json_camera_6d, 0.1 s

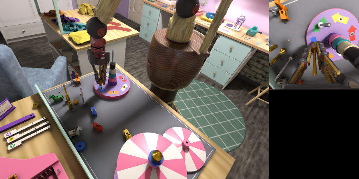R -183 -51 768, -12 70 70, 88 -25 40, 15. Camera 618, 12 -71 -70
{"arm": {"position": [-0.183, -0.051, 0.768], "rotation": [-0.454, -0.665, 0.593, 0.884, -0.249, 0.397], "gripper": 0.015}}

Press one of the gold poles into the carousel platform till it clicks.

{"arm": {"position": [-0.181, -0.049, 0.771], "rotation": [-0.454, -0.664, 0.594, 0.884, -0.251, 0.395], "gripper": 0.000}}
